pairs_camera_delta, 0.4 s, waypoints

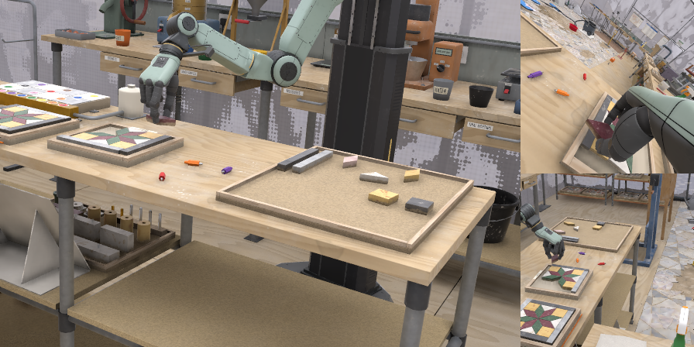R -268 -156 1862, -8 96 28, -41 23 -88, 18, tips 20 30 149, 20 82 150, 8 54 76, -13 51 67. Base. Camera 535, 8 -95 -31

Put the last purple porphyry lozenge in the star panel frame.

position x=-106 y=-1 z=+19 rotation rx=-1.3 ry=+15.7 rz=+5.8 grip=-15 thumb thumb_x=+2 thumb_y=+20 thumb_z=-5 index index_x=+3 index_y=-18 index_z=-5 middle middle_x=+0 middle_y=+0 middle_z=+0 ring ring_x=+0 ring_y=+0 ring_z=+0 | base forward=+0 left=+0 turn_left=+0.0
